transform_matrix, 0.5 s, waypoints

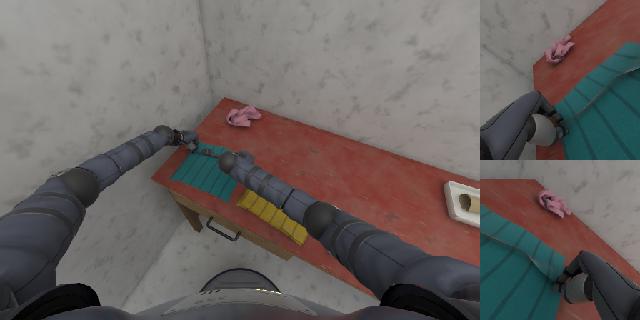R 574 -1 815, 2 -1 -100, 90 -44 2, 0, tips 9 51 120, 19 37 119, 6 46 65, -10 42 57, -22 41 52. L 675 207 816, 2 0 -100, -90 44 -2, 0, tips 15 -38 125, 17 -52 126, 7 -45 63, -10 -42 56, -22 -42 51. Base. Head 0 54. Camera 122 0 1506, 58 0 -81, 0 -100 0
right matrix: 0.444 0.896 0.017 0.574 0.896 -0.444 -0.010 -0.001 -0.002 0.020 -1.000 0.815; gripper: 0.000; thumb: 0.009 0.051 0.120; index: 0.019 0.037 0.119; middle: 0.006 0.046 0.065; ring: -0.010 0.042 0.057; little: -0.022 0.041 0.052
left matrix: -0.440 -0.898 0.019 0.675 -0.898 0.440 -0.004 0.207 -0.004 -0.019 -1.000 0.816; gripper: 0.000; thumb: 0.015 -0.038 0.125; index: 0.017 -0.052 0.126; middle: 0.007 -0.045 0.063; ring: -0.010 -0.042 0.056; little: -0.022 -0.042 0.051
base: 0.000 0.000 0.000
head: 0.001 0.948

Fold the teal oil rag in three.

right matrix: 0.444 0.896 0.016 0.576 0.896 -0.444 -0.010 -0.001 -0.002 0.019 -1.000 0.826; gripper: 0.020; thumb: 0.015 0.023 0.125; index: 0.015 0.072 0.125; middle: 0.006 0.044 0.073; ring: -0.010 0.041 0.066; little: -0.022 0.040 0.058
left matrix: -0.440 -0.898 0.015 0.674 -0.898 0.440 -0.003 0.208 -0.004 -0.015 -1.000 0.811; thumb: 0.019 -0.070 0.109; index: 0.024 -0.019 0.107; middle: 0.007 -0.044 0.063; little: -0.021 -0.042 0.051
head: -0.001 0.948
